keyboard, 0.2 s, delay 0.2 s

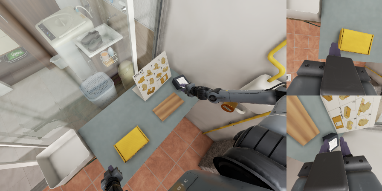R 319 785 468, -32 70 64, -33 -71 62, 37. L -185 764 -85, -32 87 38, 76 0 65, 0. Base. Camera 1894, 0 89 45, 100 0 0

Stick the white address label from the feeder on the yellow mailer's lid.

R> d41 r9 w21 i3 e1 j2 x5
